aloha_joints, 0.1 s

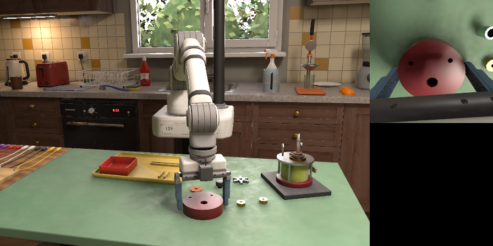R joints -14 64 57 0 59 -5, 752 170 22, -1 -1 -100, -34 94 -1, 110. Torso joints 535. Base. Camera 1568 271 438, -96 -17 -24, -17 99 -2
[-0.243, 1.124, 0.989, -0.007, 1.035, -0.096, 1.00, 0.535, 0.000, 0.000, 0.000]

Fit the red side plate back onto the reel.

[-0.241, 1.119, 1.001, 0.001, 1.023, -0.101, 0.64, 0.535, 0.000, 0.000, 0.000]
